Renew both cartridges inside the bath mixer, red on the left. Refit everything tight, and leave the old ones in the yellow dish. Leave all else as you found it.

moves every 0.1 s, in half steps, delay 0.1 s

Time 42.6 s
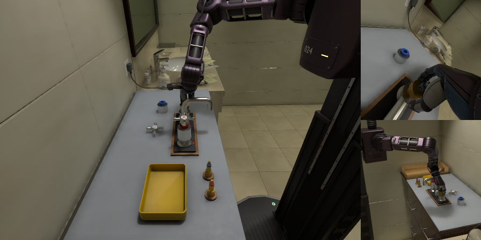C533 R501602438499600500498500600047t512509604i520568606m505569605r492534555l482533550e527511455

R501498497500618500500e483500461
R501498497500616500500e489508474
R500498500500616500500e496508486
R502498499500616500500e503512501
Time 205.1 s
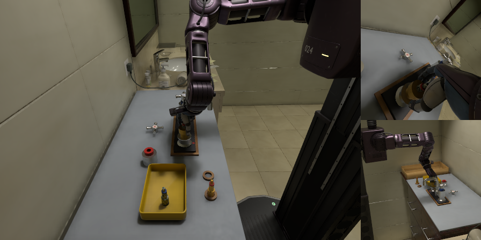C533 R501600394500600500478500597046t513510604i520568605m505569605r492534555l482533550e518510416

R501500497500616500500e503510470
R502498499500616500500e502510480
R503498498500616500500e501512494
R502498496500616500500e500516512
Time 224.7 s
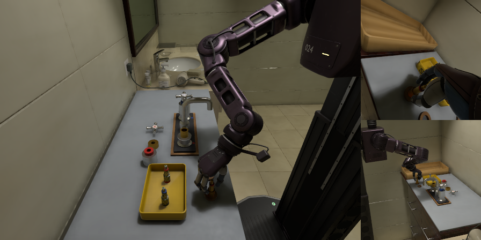C533 R518611338500600500409500459025t513521605i520558606m505558605r492534556l482532550e525538408

Rt500506500i500494500m500494500
Rt500506500i500494500m500494500
Rt500506500i500494500m500494500
Rt500501499i500493499
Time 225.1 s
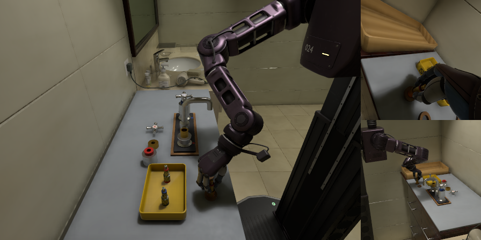C533 R518611338500600500409500459010t513528605i520550606m506551606r492534556l482532550e525538408

Rt500506498i499497499m500498499r500500499
Rt501508497m500498498r500500498l500501499
Rr500500497l500500498
R502496499t501507498
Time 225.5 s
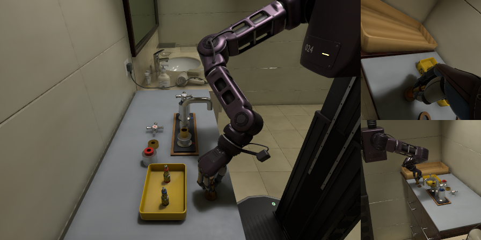C533 R518611338500600500409500459008t512528605i520548606m506549606r492534555l482533550e525538408

R502488499r500500498l500500498
R499472506502500499500
R494454520
R482444544501498494500i499496499r500501499l500501499
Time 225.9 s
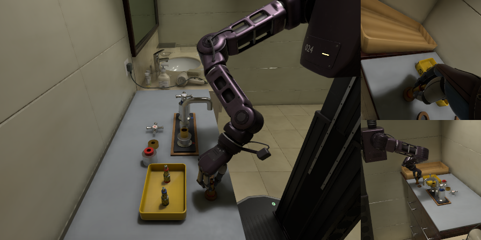C533 R518609338500600500409500459008t513529605i520549606m506550605r492534552l482533547e524537408

R473448573504498491500
R465456595505500490500
R464460605507500489500
R460462607506500487500
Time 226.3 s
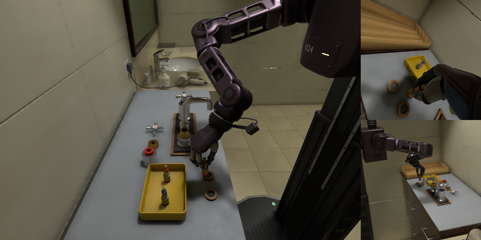C533 R514599351505600502409505459008t513529605i520549606m506550605r492535551l482534546e520527422

R462462606506498487500
R461464604504500488500
R463464603507500489500
R464470598507500489500
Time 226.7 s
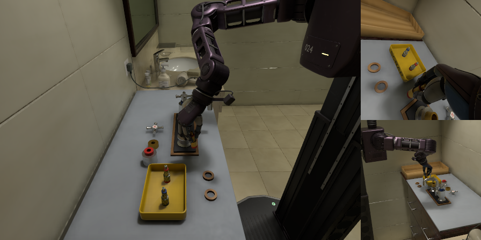C533 R506591372513599506410514459008t513529605i520549606m506550605r492535551l482534546e522516442

R468478586505498490500
R475496565e519472542
R485514540502500496500e511494521
R493520519
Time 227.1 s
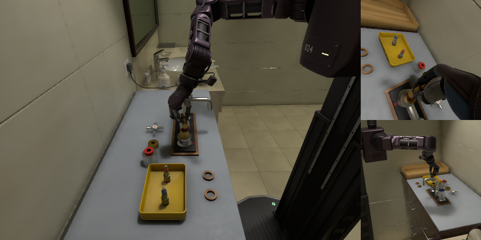C533 R500587390519598509412521458008t513529605i520549606m506550605r492535551l482534546e527508454

hold
hold
R503500498
hold
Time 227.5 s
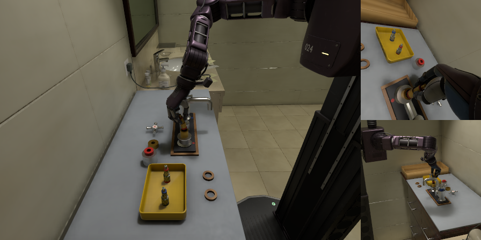C533 R498590392520598509412522459008t513529605i520549606m506550605r492535551l482534546e527509455

hold
R504502500497500502500
R506506499492500505500
R506506501
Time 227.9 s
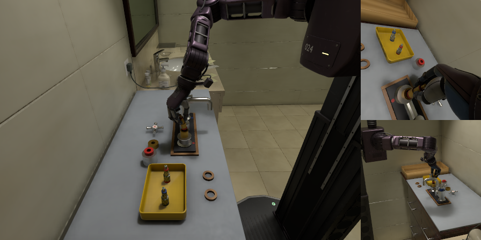C533 R499591393519598508411521459008t513529605i520549606m506550605r492535551l482534546e527510456

R503506501t500505499i499496498
R501504497
R500504496
R498502497
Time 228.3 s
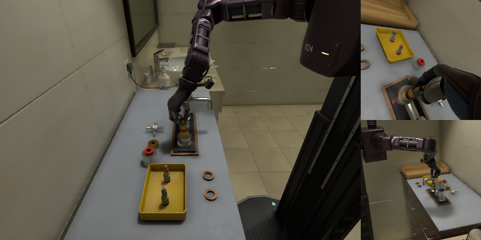C533 R499592393518598506411519458008t512529605i520548605m506550605r492535551l482534546e528512457

R499502498498500501500
R504504500495500510500
R511504503489502521500
R517504504487502529500
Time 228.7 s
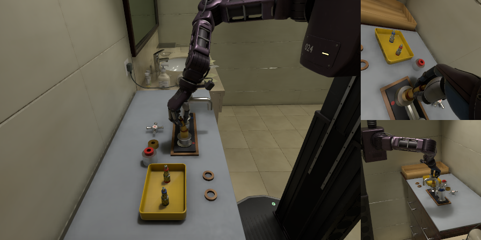C533 R499593393514599504410514458008t512529605i520548605m506550605r492535551l482534546e529513458

R518506506486500530500
R513504502489500521500
R507502500
hold
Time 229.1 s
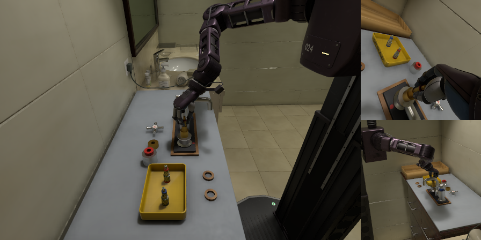C533 R501594393498600495409496458008t512528605i520548605m506550605r492535551l482534546e534520464

hold
R501506497505500497500
R501514497507500493500t502506498i500497499
R500518496
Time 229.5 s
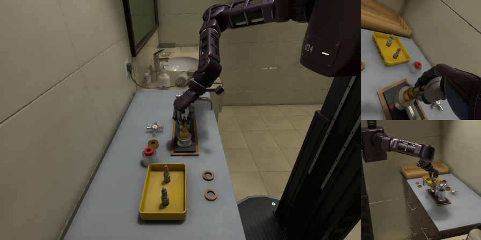C533 R501595393499600497409498458008t512528605i520548605m506550605r492535551l482534546e534521464

R500516496
R502512499
R502508499
hold
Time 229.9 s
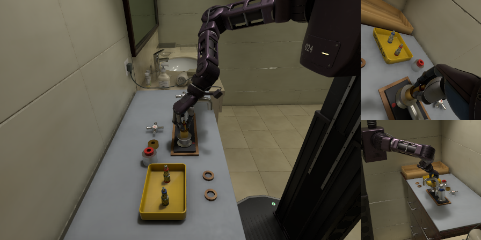C533 R501598393501600499409500458008t513529605i521548605m506550605r492535551l482534546e533522462

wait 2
Rt500503500i499499500m500499500
R502500499500502500500t500501500i500501500m500499500
Rt500498500i500502500m500502500
R502494499502502499500t500496500i500504500m500505500
R502470499503502501500t500489500i501511500m500511500r500500501l500500501
